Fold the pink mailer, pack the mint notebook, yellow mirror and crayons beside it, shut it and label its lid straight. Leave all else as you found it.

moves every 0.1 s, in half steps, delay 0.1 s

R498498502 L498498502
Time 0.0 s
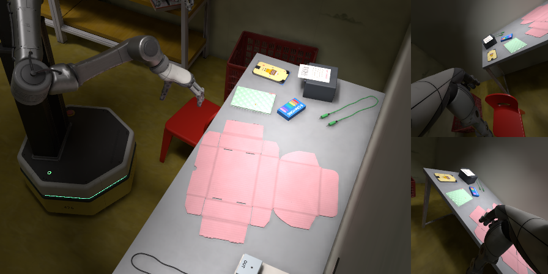C548 R490790557500600500600500494104t509490633i525612635m507613635r489613631e388737512 L478780673500600500400500506104t509510633i525388635m506387635r489387631e450754760

E503509
E510528
E516547
E518552
E513538
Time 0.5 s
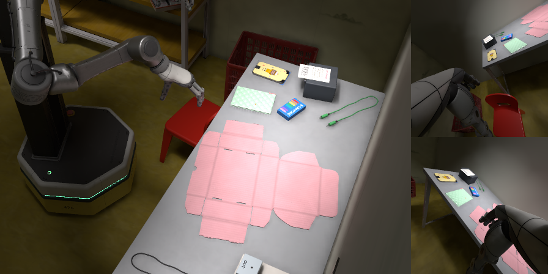C548 R490790557500600500600500494104t509490633i525612635m507613635r489613631e388737512 L478780673500600500400500506104t509510633i525388635m506387635r489387631e450754759

hold
hold
hold
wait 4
Li498500500m499509500r500503500
Li496500500m499532493r499527500
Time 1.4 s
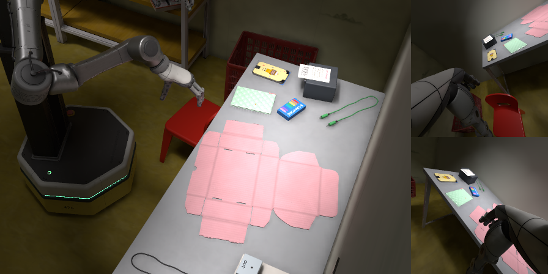C548 R490790557500600500600500494104t509490633i525612635m507613635r489613631e388737512 L478780673500600500400500506104t509510633i525388635m506388635r489387631e450754759

Li493500500m499556471r499558481
Li494500500m501550453r500561454
Lm503528456r501536447
Lr501511466
Lr501502488
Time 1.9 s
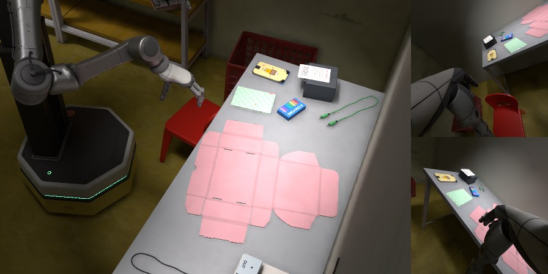C548 R490790557500600500600500494104t509490633i525612635m507613635r489613631e388737512 L478780673500600500400500506074t509510633i517388634m507452585r488456581e450754759

Lm500501497r501500493
hold
Rm500499500
Ri497500500m499484499r500491501
Ri494500500m498457486r499460495
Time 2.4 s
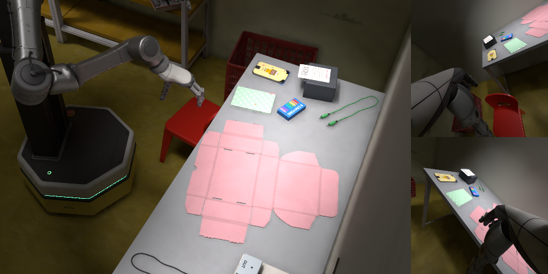C548 R490790557500600500600500494104t509490633i525612635m507611635r489613631e388737512 L478780673500600500400500506073t509510633i517388634m507453580r489456571e450754759

Ri493500499m500442461r500434467
Ri495500499m501456450r500446446
Rm502481463r502475453
Rr501497474
Rm500499495
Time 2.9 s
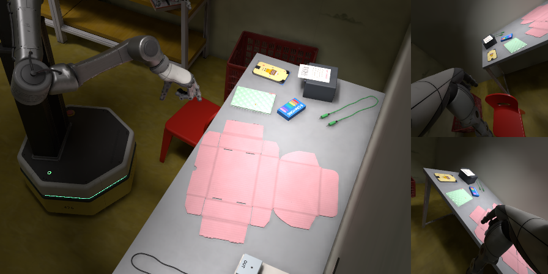C548 R490790557500600500600500494074t509490633i517612634m506548583r489543578e388737512 L478780673500600500400500506073t509510633i517388634m507453580r489456571e450754759

Rr500501496
Rm500500499r500500498
hold
L496500500500504502500e496504500
L494502498502512504500e492512498
L492504496504520506500e486520497
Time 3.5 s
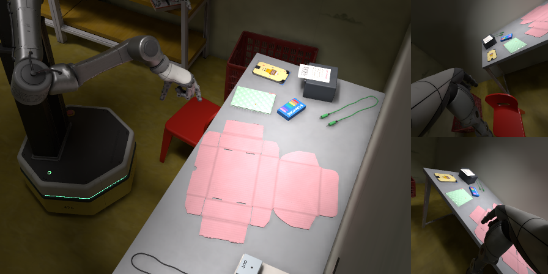C548 R490790557500600500600500494073t509490633i517612634m506547580r489543571e388737512 L478780672499600501400499508073t509510633i517388634m507453580r489456571e449755759

L492504494504528508500e480528495
L492506494505536510500e472534496
L492506496505544510500e466540494
L492504498503548510500e457546493
L496504502500552506500e451550491
